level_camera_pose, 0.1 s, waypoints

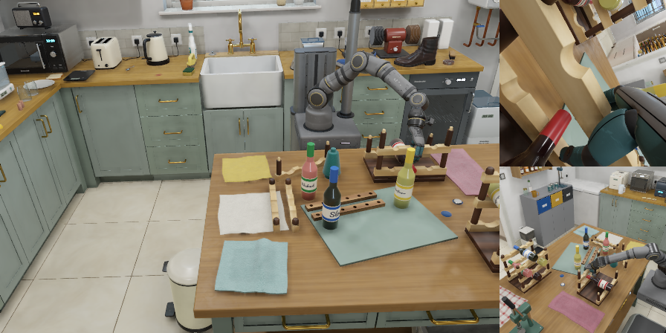R 600 798 1383, -25 97 0, -1 0 -100, 35, tips 13 16 104, 20 64 105, 6 63 105. Base. Camera 908, -2 51 86, 100 4 0
R650699596475597500499500400035t500500500i500500500m500500500 B500500500

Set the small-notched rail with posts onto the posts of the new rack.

R650699596474597500499499400040t500498500i500501500m500503500
